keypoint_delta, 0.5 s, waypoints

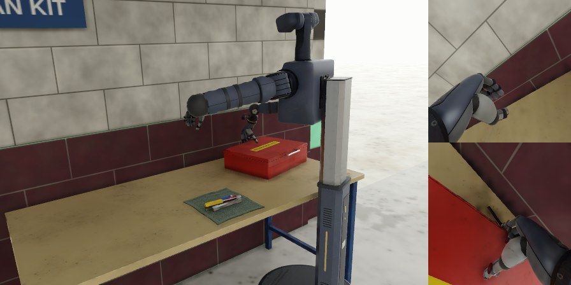R 204 577 2137, 25 94 -24, -67 34 65, 72, tips 15 -12 123, 16 105 124, 6 44 74, -10 40 67, -22 39 60. L -117 374 1793, -23 92 31, 55 39 -74, 30, tips 15 -24 124, 21 -70 125, 4 -70 126, -13 -69 122, -27 -72 109. Base. Camera 697, -1 25 97, 100 4 0

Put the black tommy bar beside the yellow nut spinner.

R515499485493504507508497494t500501500i500501500m500500500r500500500l500500500 L500500501503502495498499502t500501500i500500500m500500500r500500500l500500500 B500500500
